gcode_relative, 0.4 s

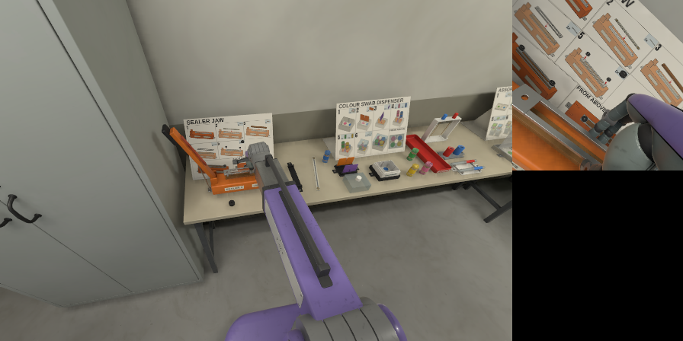R 740 59 116, 0 0 -100, 100 0 0, 27, tips 15 26 122, 24 68 123, 7 68 123, -8 28 65, -17 31 57. Base. Head -10 47. Camera 35 157 867, 67 -12 -73, -17 -98 0

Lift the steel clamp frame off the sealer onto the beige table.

G91 G1 X-22.4 Y-0.2 Z1.4 A0.0 B0.0 C0.0 S12.0
